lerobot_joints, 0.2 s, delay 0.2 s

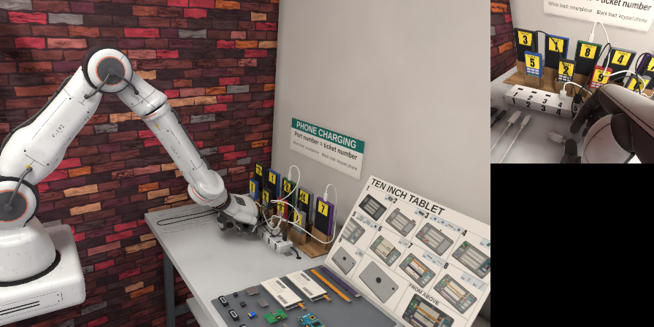R joints 0 34 115 -46 -23 77, 691 116 23, 8 42 -90, 99 -12 3, 2, tips 25 50 154, 26 85 157, 9 62 105, -14 57 94, -30 55 85. Torso joints 568. Base. Camera 134 -944 662, 46 83 -32, 88 -48 3
{"j1.pos": -0.5, "j2.pos": 34.3, "j3.pos": 114.8, "j4.pos": -46.0, "j5.pos": -22.5, "j6.pos": 77.2, "grip.pos": 2, "thumb_x.pos": 24.7, "thumb_y.pos": 49.9, "thumb_z.pos": 154.3, "index_x.pos": 25.5, "index_y.pos": 84.7, "index_z.pos": 156.9, "middle_x.pos": 8.8, "middle_y.pos": 61.9, "middle_z.pos": 105.0, "ring_x.pos": -13.9, "ring_y.pos": 57.0, "ring_z.pos": 93.8, "little_x.pos": -29.7, "little_y.pos": 55.0, "little_z.pos": 84.9, "t1.pos": 568.4, "forward.pos": 0.0, "left.pos": 0.0, "turn_left.pos": 0.0}

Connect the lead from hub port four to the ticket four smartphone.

{"j1.pos": -2.4, "j2.pos": 37.2, "j3.pos": 116.3, "j4.pos": -24.3, "j5.pos": -28.2, "j6.pos": 58.8, "grip.pos": 1, "thumb_x.pos": 24.3, "thumb_y.pos": 49.5, "thumb_z.pos": 154.3, "index_x.pos": 26.0, "index_y.pos": 85.1, "index_z.pos": 156.7, "middle_x.pos": 8.8, "middle_y.pos": 62.0, "middle_z.pos": 104.8, "ring_x.pos": -14.0, "ring_y.pos": 57.5, "ring_z.pos": 93.3, "little_x.pos": -29.3, "little_y.pos": 55.1, "little_z.pos": 85.1, "t1.pos": 568.5, "forward.pos": 0.0, "left.pos": 0.0, "turn_left.pos": 0.0}
